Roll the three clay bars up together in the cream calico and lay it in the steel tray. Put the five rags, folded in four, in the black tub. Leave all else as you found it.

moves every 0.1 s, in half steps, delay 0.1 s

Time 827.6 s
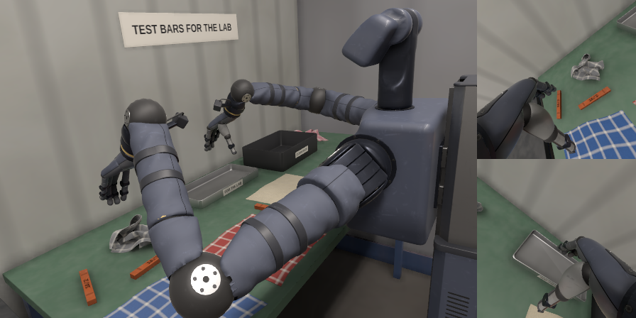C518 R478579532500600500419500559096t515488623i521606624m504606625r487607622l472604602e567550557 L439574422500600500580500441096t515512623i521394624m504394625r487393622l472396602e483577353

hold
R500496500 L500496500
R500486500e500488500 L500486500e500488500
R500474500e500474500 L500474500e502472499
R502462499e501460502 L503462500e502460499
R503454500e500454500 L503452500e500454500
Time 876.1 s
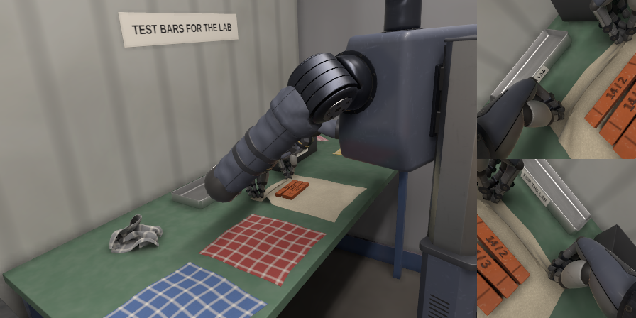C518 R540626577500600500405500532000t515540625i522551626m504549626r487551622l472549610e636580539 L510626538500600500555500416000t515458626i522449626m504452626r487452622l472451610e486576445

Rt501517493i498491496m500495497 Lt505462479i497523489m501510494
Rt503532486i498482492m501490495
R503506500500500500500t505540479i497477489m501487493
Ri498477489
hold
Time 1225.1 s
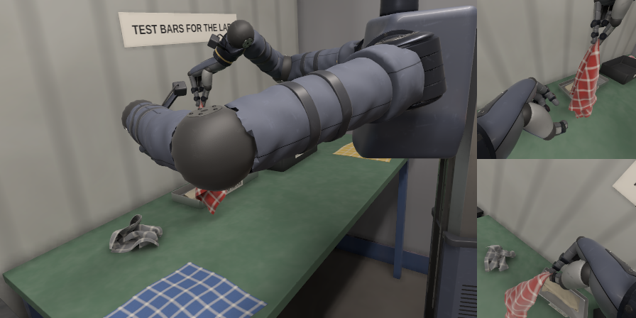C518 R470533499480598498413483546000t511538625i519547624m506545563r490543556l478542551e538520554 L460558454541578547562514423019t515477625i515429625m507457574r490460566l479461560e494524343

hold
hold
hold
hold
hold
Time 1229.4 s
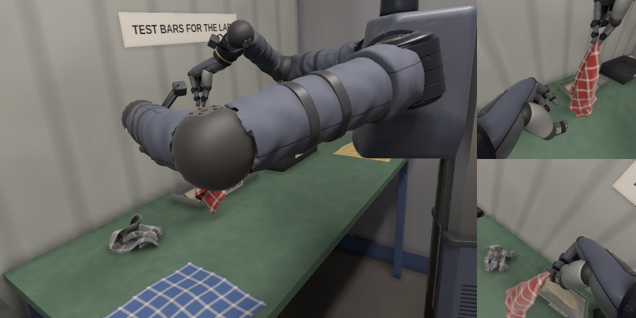C518 R470533499480598498413483546000t511538625i519547624m506545563r490543556l478542551e538520554 L460558454541578547562514423019t515477625i515429625m507457574r490460566l479461560e494524343

hold
hold
hold
hold
hold
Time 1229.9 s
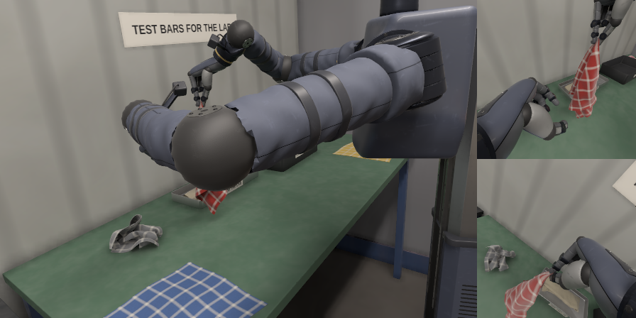C518 R470533499480598498413483546000t511538625i519547624m506545563r490543556l478542551e538520554 L460558454541578547562514423019t515477625i515429625m507457574r490460566l479461560e494524343

hold
hold
hold
hold
hold
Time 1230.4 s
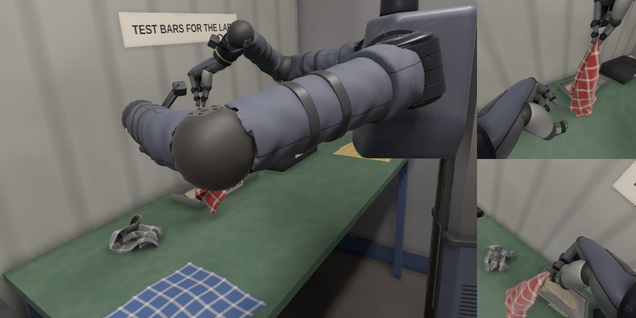C518 R470533499480598498413483546000t511538625i519547624m506545563r490543556l478542551e538520554 L460558454541578547562514423019t515477625i515429625m507457574r490460566l479461560e494524343

hold
hold
hold
hold
hold
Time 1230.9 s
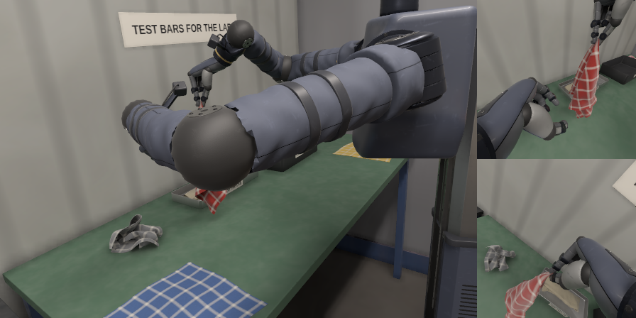C518 R470533499480598498413483546000t511538625i519547624m506545563r490543556l478542551e538520554 L460558454541578547562514423019t515477625i515429625m507457574r490460566l479461560e494524343

hold
hold
hold
hold
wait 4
L489504516500500497500t500496500i500503501
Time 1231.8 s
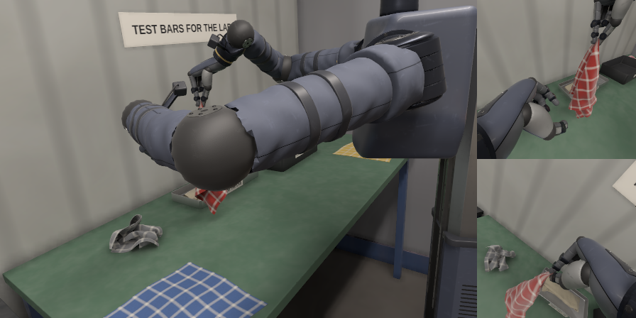C518 R470533499480598498413483546000t511538625i519547624m506545563r490543556l478542551e538520554 L460558454541578547562514423019t515477625i515429625m507457574r490460566l479461560e494524343

Rt505517494i501487494 L477510532499502496500e479504538
L469516546498504494500i500504500e472508556
Ri501488495 L464518555498504491500t500495499i500504499e472512566
Rt505516495 L463518558498504491500t500499500i500501500
L465518556498504494500
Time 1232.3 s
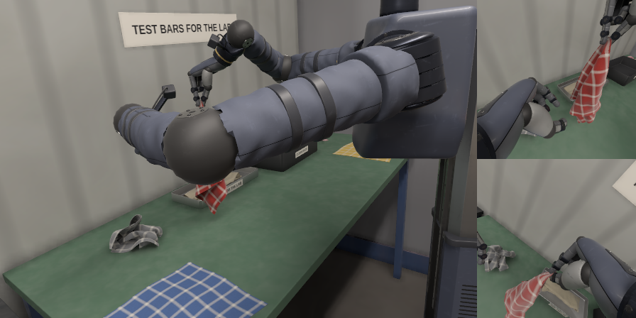C518 R470533499480598499413483546000t511538625i518547624m506545563r490543556l478542551e538520554 L454561463546576546561510422012t515472624i516434625m507457574r490460566l479461560e488526354

L472520553498504494500
L479518548498504494500
L486518545499502496500
L494520542499502496500
L498520541499502496500
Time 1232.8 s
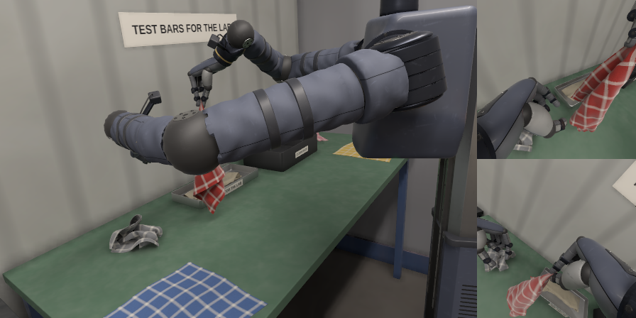C518 R470533499480598499413483546000t510538625i517547624m506545563r490543556l478542551e538520554 L447566477552574542558505419012t515472625i516433626m507457574r490460566l479461560e484530374

L500518543499502496500
L502520543499502496500
L504520542499502496500e502506549
L507520540499500496500e501500542
L508520537e503506538
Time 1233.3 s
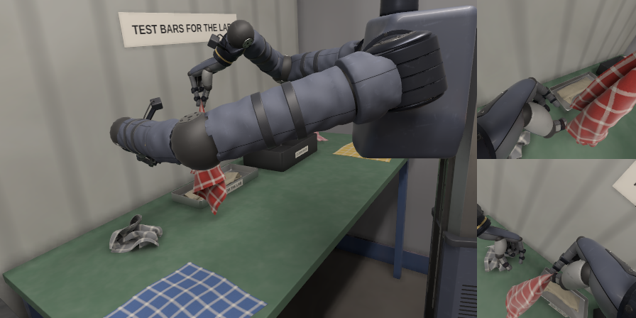C518 R470533499480598499413483546000t510538625i517547624m506545563r490543556l478542551e538520554 L448572489557572540556501417012t515472625i516433626m507457574r490460566l479461560e484533388

L511520532500500500500e502510533
L513522528500502500500
L515524524
L518526521
L522526519
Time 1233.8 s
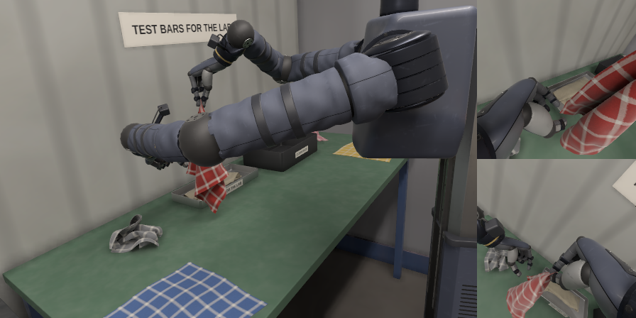C518 R470533499480598499413483546000t510538625i517547624m506545563r490543556l478542551e538520554 L451578497558571540556500417012t515472625i516433626m507457574r490460566l479461560e485535396

L525526516
L524526512
L520524510
L516518508
L511512504
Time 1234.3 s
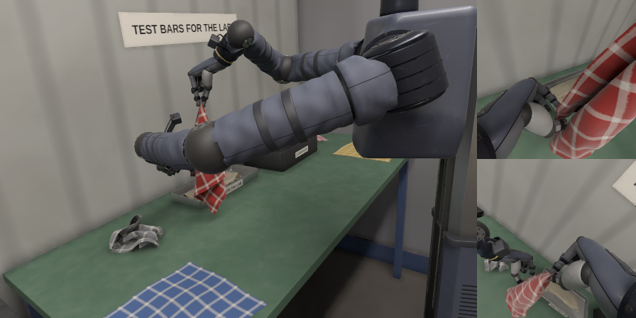C518 R470533499480598498413483546000t510538625i517547624m506545563r490543556l478542551e538520554 L457585501558571540556500417012t515472625i516433626m507457574r490460566l479461560e487540397

L506506501
hold
hold
Lt500496500i500505500
Lt500495500i500506500
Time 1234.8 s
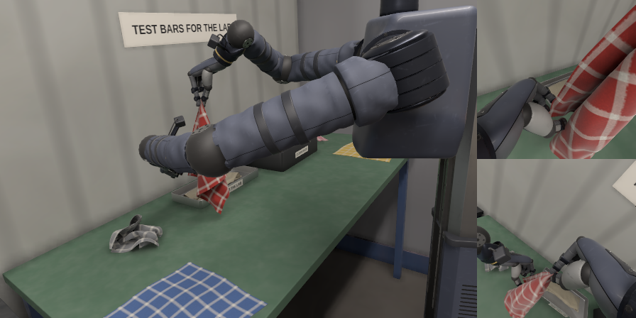C518 R470533499480598498413483546000t510538625i517547624m506545563r490543556l478542551e538520554 L459587502558571540556500417012t515472625i516433626m507457574r490460566l479461560e487541397

Lt500495500i500506500
Lt499495500i500506500
L502500499t500495500i501506500
Lt500495500i501507500
Lt500495500i501507500
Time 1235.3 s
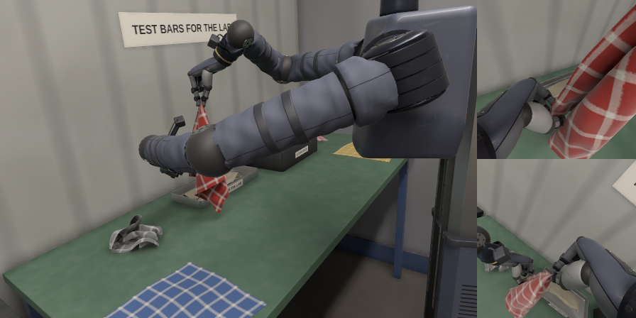C518 R470533499480598498413483546000t510538625i517547624m506545563r490543556l478542551e538520554 L459587502558571540556500417000t515465625i516442626m507457574r490460566l479461560e487541397

Lt500495500i501507499
Lt500495500i501507498
Lt500493499
Lt500492499
Lt500494498
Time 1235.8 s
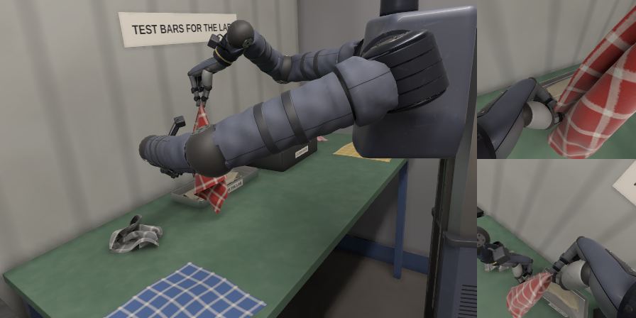C518 R470533499480598498413483546000t510538625i517547624m506545563r490543556l478542551e538520554 L459587502558571540556500417000t515461626i517447626m507457574r490460566l479461560e487541397

Lt501490496i502510496m500500498r500500498l500499498
Lt501486494i502515494m500500497r500500497l501500497
Lm500500497r500500497l501500497
Lm500500497r500500497l501499497
L502498499m500500497r500500497l501500498
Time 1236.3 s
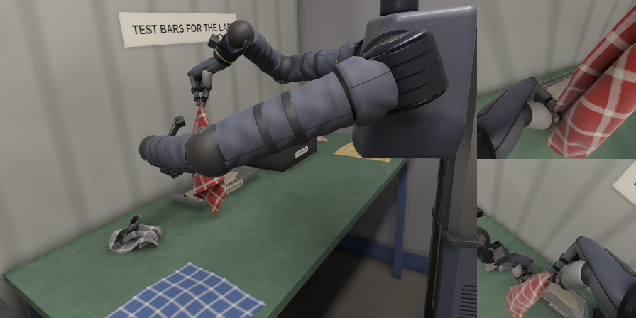C518 R470533499480598498413483546000t510538625i517547624m506545563r490543556l478542551e538520554 L459587502558571540556500417000t515460625i516448626m507457571r490460563l479461557e487541397

Lm500500497r500500497l500500498
L500500497m500500497r500500497l500500498
Lm500500497l500500498
Lm500500497r500499497l500499498
Lm500500497l500499498
